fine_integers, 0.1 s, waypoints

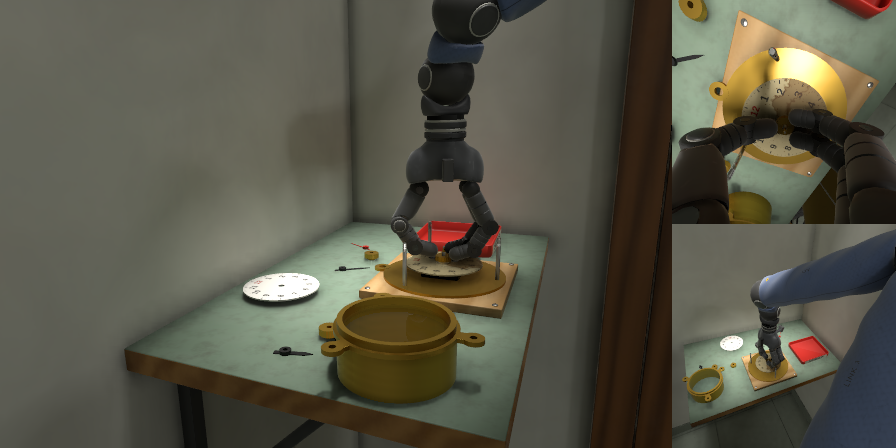R 685 -15 46, 0 0 -100, -42 -91 0, 13, tips 0 -19 159, 15 14 160, -15 18 161. Base. Camera 41 374 279, 92 -31 -23, -33 -94 -3
68519,-1496,4596,-30673,6709,59,1283,0,-1920,15853,1517,1446,16024,-1517,1780,16052,0,0,0

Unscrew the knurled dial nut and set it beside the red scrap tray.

68210,-1332,4473,-30821,-5925,21,0,0,-805,15245,1517,671,15616,-1517,681,15457,-4,6,5
